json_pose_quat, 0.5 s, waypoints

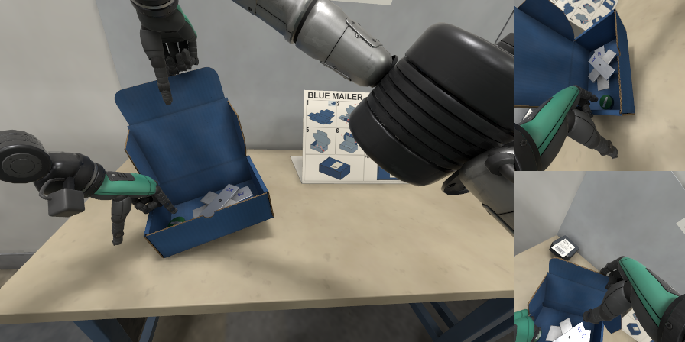R 651 75 304, 13 -2 -99, 99 1 13, 50, tips 15 -2 124, 17 83 127, 7 43 73, -10 41 67, -21 39 60. L 548 143 56, 4 -1 -100, -62 78 -3, 70, tips 15 12 123, 15 -101 125, 6 -43 76, -10 -40 66, -21 -39 59. Base. Camera 222 -15 379, 83 -16 -53, -16 -99 5
{"right": {"position": [0.651, 0.075, 0.304], "rotation": [0.055, 0.704, 0.707, 0.037], "gripper": 0.050, "thumb": [0.015, -0.002, 0.124], "index": [0.017, 0.083, 0.127], "middle": [0.007, 0.043, 0.073], "ring": [-0.010, 0.041, 0.067], "little": [-0.021, 0.039, 0.060]}, "left": {"position": [0.548, 0.143, 0.056], "rotation": [0.016, -0.329, 0.944, -0.009], "gripper": 0.070, "thumb": [0.015, 0.012, 0.123], "index": [0.015, -0.101, 0.125], "middle": [0.006, -0.043, 0.076], "ring": [-0.010, -0.040, 0.066], "little": [-0.021, -0.039, 0.059]}, "base": [0.000, 0.000, 0.000]}

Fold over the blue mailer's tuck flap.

{"right": {"position": [0.662, 0.078, 0.312], "rotation": [0.063, 0.701, 0.708, 0.051], "gripper": 0.058, "thumb": [0.015, -0.003, 0.125], "index": [0.015, 0.096, 0.125], "middle": [0.006, 0.046, 0.076], "ring": [-0.010, 0.041, 0.066], "little": [-0.021, 0.039, 0.059]}, "left": {"position": [0.546, 0.143, 0.044], "rotation": [0.004, -0.329, 0.944, -0.001], "thumb": [0.016, 0.012, 0.123], "index": [0.016, -0.106, 0.123], "middle": [0.006, -0.044, 0.078], "ring": [-0.011, -0.040, 0.067]}, "base": [0.000, 0.000, -0.001]}
